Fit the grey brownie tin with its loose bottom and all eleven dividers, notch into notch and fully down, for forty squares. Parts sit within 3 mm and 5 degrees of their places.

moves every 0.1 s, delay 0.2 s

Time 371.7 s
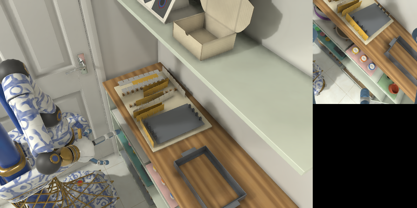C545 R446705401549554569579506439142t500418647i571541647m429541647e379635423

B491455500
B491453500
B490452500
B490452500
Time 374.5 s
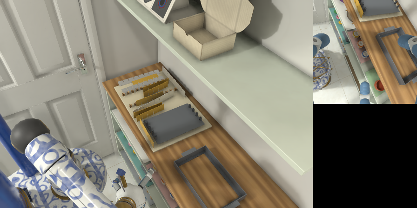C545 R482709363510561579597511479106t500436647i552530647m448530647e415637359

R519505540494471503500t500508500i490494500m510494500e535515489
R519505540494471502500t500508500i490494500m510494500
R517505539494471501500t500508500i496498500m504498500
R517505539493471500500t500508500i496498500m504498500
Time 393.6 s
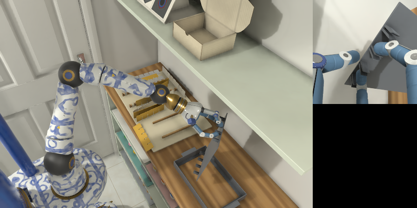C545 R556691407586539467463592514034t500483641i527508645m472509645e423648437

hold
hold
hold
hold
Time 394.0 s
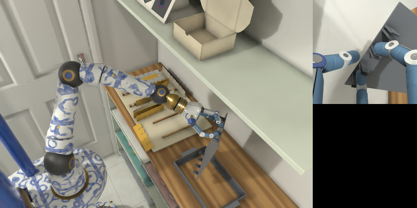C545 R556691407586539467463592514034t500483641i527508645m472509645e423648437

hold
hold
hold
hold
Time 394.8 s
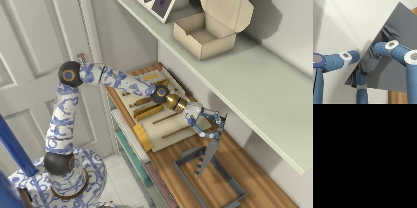C545 R556691407586539467463592514034t500483641i527508645m472509645e423648437

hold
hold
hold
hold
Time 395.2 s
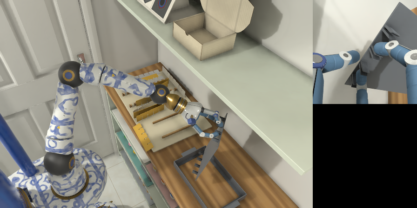C545 R556691407586539467463592514034t500483641i527508645m472509645e423648437

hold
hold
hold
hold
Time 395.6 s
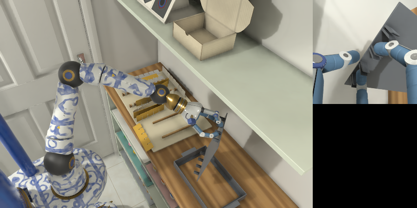C545 R556691407586539467463592514034t500483641i527508645m472509645e423648437

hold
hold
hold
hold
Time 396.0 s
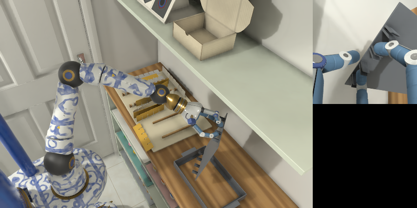C545 R556691407586539467463592514034t500483641i527508645m472509645e423648437

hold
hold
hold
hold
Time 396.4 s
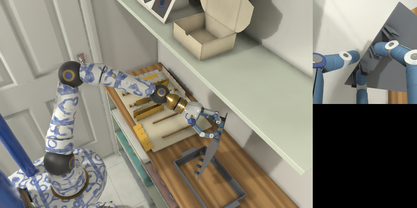C545 R556691407586539467463592514034t500483641i527508645m472509645e423648437

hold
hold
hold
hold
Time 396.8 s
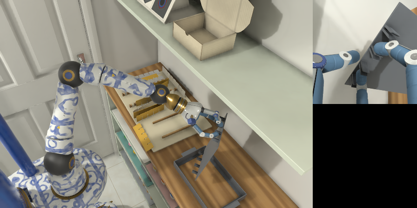C545 R556691407586539467463592514034t500483641i527508645m472509645e423648437

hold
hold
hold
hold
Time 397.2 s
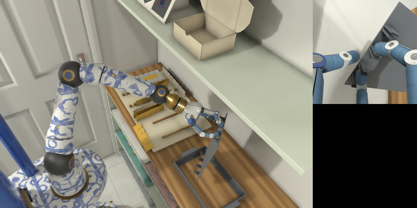C545 R556691407586539467463592514034t500483641i527508645m472509645e423648437

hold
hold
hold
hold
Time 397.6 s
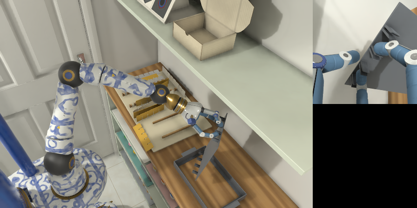C545 R556691407586539467463592514034t500483641i527508645m472509645e423648437

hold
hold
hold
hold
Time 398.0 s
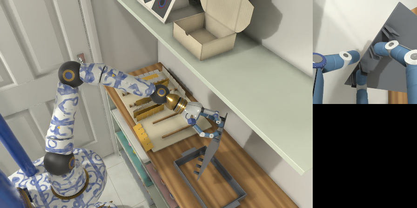C545 R556691407586539467463592514034t500483641i527508645m472509645e423648437

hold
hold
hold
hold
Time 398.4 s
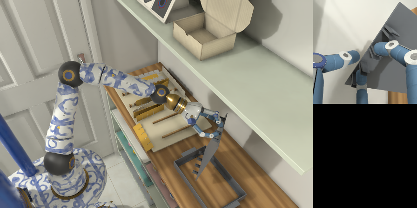C545 R556691407586539467463592514034t500483641i527508645m472509645e423648437

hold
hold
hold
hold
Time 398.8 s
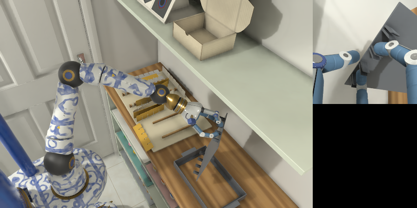C545 R556691407586539467463592514034t500483641i527508645m472509645e423648437

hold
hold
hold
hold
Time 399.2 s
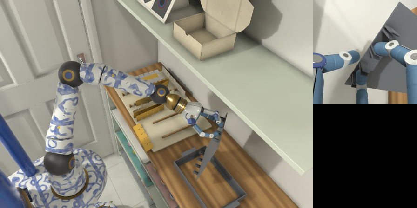C545 R556691407586539467463592514034t500483641i527508645m472509645e423648437

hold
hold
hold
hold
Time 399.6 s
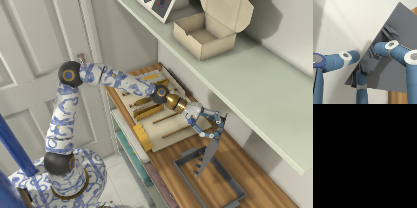C545 R556691407586539467463592514034t500483641i527508645m472509645e423648437

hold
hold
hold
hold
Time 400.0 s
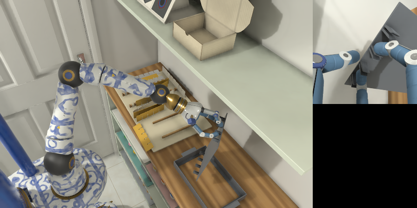C545 R556691407586539467463592514034t500483641i527508645m472509645e423648437

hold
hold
R498502499
R498506499
R498511500
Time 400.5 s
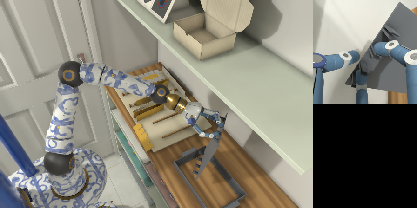C545 R556691407586539467463592514034t500483641i527508645m472509645e423648437

R499514500
R499516500500501500500
R499516501500503500500
R497513503500507500500
